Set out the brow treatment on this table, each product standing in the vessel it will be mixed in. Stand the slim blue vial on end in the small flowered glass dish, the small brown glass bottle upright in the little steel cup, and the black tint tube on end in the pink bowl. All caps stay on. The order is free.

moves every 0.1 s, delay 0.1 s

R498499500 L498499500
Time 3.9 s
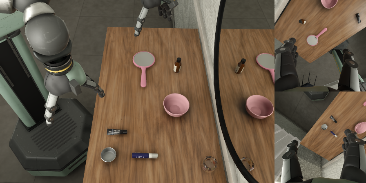C553 R460631339499600500571501570126t500425645i523574647m500574647r477574647e384545338 L512639435499600501429500430126t500576645i523426647m500426647r477426647e472542494

Li500498499r500498499
Li500490495r500490495
Li500486493r500486493
Li500480489r500480489
Li500485491r500485491
Li500487491r500487491
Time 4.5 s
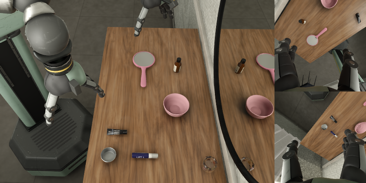C553 R460631339499600500571501570126t500425645i523574647m500574647r477574647e384545338 L512639435499600501429500430126t500576645i523409638m500426647r477409638e472542494

Li500491493r500491493
hold
Li500497497r500497497
L500502501499499498500t500496500m500504500
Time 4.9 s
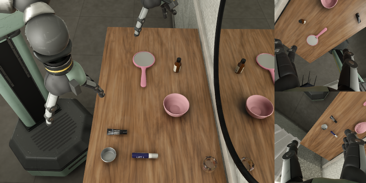C553 R460631339499600500571501570126t500425645i523574647m500574647r477574647e384545338 L512639435499600501429500430126t500576645i523398630m500426647r477398630e472542494

L503507503498496496500t500493500m500508500
L508517506497493493500t500490500m500510500
L513527509495489489500t500489500m500510500
L518538512492485484500t500491500m500510500
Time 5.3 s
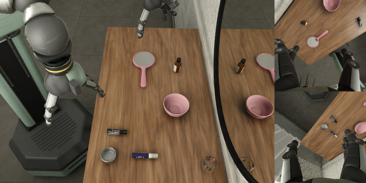C553 R460631339499600500571500570126t500425645i523574647m500574647r477574647e384545338 L516645437507600498435503424114t500567645i523401632m500435647r477401632e473548501

L522545514491482481500t500492500m500511500
L524549515491481480500t500494500m500511500
L525550515490481480500t500494500m500511500
L524550514490481480500t500494499m500511500
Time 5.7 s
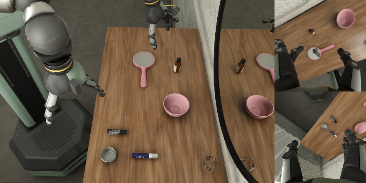C553 R460631339499600500571501570126t500425645i523574647m500574647r477574647e384545338 L526664443535593490458507410093t500559646i523401633m500448647r477401632e477565512

L523549514491481480500t500493499m500511500
L521544513493484483500t500492499m500512500
L517537512494487486500t500491500m500512500
L512526510496491490500t500491500m500512500
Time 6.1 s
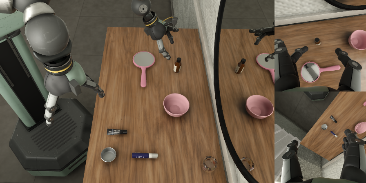C553 R460631339499600500571501570126t500425645i523574647m500574647r477574647e384545338 L537684448559580492483502401072t500551645i523401633m500461647r477401632e479585516

L507516507498494493500t500491500m500505500
L503507503499497496500t500491500m500505500
L501502501t500491500
Lt500490500
